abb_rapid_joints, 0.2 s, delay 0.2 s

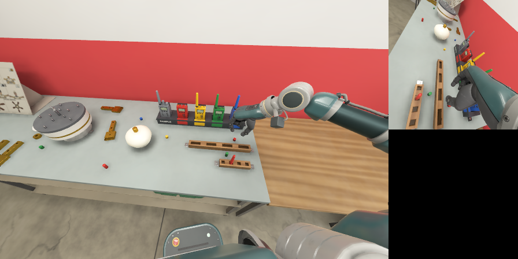R joints 106 86 -106 122 103 -54 -17, 427 -244 968, -3 3 -100, 66 75 0, 15, tips 15 26 124, 16 68 125, 6 44 74, -10 40 66, -22 40 59. Torso joints 661. Base. Head -9 50. Camera 128 -17 1378, 63 -10 -77, -16 -99 0
MoveAbsJ [105.8,86.0,-106.0,121.7,102.7,-54.1,-16.5], vmax, fine, tool0;
g_MoveTo 15.3;
Set_thumb [14.7,25.6,124.3];
Set_index [15.6,68.1,125.4];
Set_middle [6.4,43.9,73.9];
Set_ring [-10.1,40.3,66.0];
Set_little [-21.8,39.5,59.5];
Set_torso [661.1];
Set_base [0.0,0.0,0.0];
Set_head [-9.2,50.1];

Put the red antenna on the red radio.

MoveAbsJ [105.4,82.6,-110.2,118.4,119.7,-62.0,-55.9], vmax, fine, tool0;
Set_thumb [14.9,25.8,124.3];
Set_index [15.9,67.5,125.3];
Set_middle [6.4,43.9,74.1];
Set_ring [-10.2,40.3,66.1];
Set_little [-21.5,39.5,59.6];
Set_torso [663.7];
Set_base [0.1,0.0,0.0];
